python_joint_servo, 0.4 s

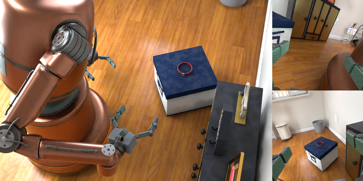R joints -45 21 43 123 140 -66 79, 288 -421 615, 81 57 -13, 58 -81 9, 138. L joints 6 7 15 60 94 -93 54, 325 119 249, 20 -98 -7, -98 -20 8, 138. Torso joints 116. Camera -20 -1121 1877, 22 53 -82, 88 -47 -6
right.servo_j([-0.781, 0.360, 0.748, 2.148, 2.449, -1.152, 1.381])
right.gripper.move(0.138)
left.servo_j([0.108, 0.115, 0.254, 1.052, 1.640, -1.622, 0.943])
left.gripper.move(0.138)
torso.move(0.116)

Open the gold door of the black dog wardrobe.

right.servo_j([-0.803, 0.348, 0.804, 2.188, 2.506, -1.167, 1.390])
left.servo_j([0.119, 0.117, 0.254, 1.064, 1.651, -1.620, 0.931])
torso.move(0.090)
